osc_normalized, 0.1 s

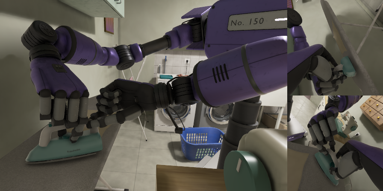R 896 -297 857, 16 7 -98, -18 98 4, 17, tips 26 52 217, 29 115 219, 9 76 121, -17 71 108, -37 70 97. L 815 -281 875, 92 -23 -33, 24 97 -1, 5, tips 19 -59 217, 30 -102 218, 11 -79 110, -18 -75 98, -39 -73 89. Camera 1043 200 1132, -67 -68 -29, -72 69 4

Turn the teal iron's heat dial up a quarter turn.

[0.000, 0.000, 0.000, 0.000, 0.000, 0.000, 0.99, 0.003, 0.009, 0.001, -0.001, -0.015, -0.002, 0.000, 0.000, 0.000, 0.000, 0.000, 0.000, 0.000, 0.000, 0.000, 0.000, 0.000, 0.000, 0.000, 0.000, 0.000, 1.00, 0.000, 0.000, 0.000, 0.000, 0.000, 0.000, 0.000, 0.000, 0.000, 0.000, 0.000, 0.000, 0.000, 0.000, 0.000]
